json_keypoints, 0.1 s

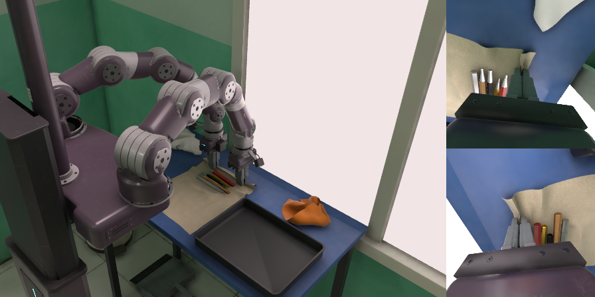R 526 -95 13, 0 0 -100, -100 0 0, 6. L 529 43 13, 1 0 -100, 100 2 1, 6. Base. Camera -444 -913 1041, 60 56 -58, 69 -72 1
{"right": {"points": [525.9, -94.6, 133.5, 539.5, -95.1, 13.6, 513.3, -95.2, 13.4]}, "left": {"points": [527.9, 44.0, 133.5, 541.4, 43.7, 13.6, 515.9, 43.3, 13.4]}, "base": [0.0, 0.0, 0.000]}

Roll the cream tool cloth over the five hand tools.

{"right": {"points": [521.6, -95.3, 143.9, 536.9, -95.5, 24.2, 511.1, -95.7, 23.6]}, "left": {"points": [522.8, 43.8, 143.4, 538.5, 43.7, 23.8, 513.8, 43.3, 23.1]}, "base": [0.1, 0.1, 0.000]}
